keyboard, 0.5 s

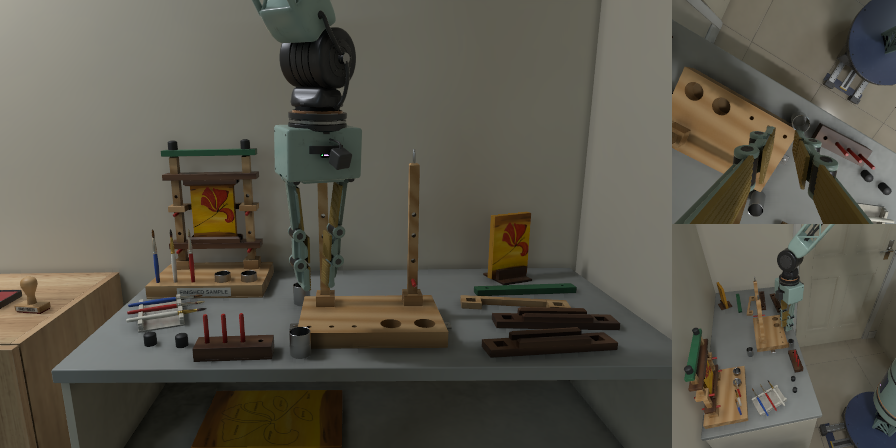R -38 263 775, -4 100 5, -93 -2 -36, 29. Base. Camera 402, 0 23 97, 100 2 0

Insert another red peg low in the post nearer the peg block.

> a58 f4 s11 k14 q11 l9
